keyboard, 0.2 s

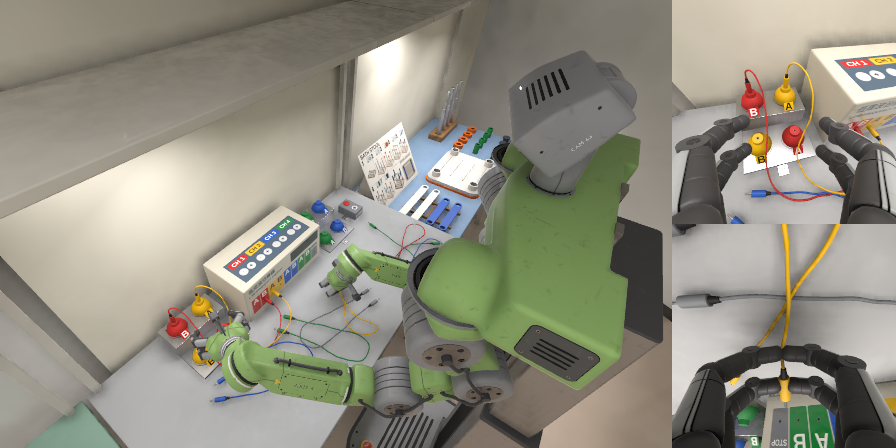R 27 948 710, -18 92 35, -83 5 -56, 0, tips 18 -8 130, 18 5 130, -18 10 129, -18 -10 129. L -282 815 464, -51 58 64, 77 -2 64, 77, tips 18 47 147, 18 -46 147, -18 -46 147, -18 47 147. Base. Camera 977, 2 68 73, 100 -3 0

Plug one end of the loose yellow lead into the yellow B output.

R> a2 r4 w2 i10 q14 j1
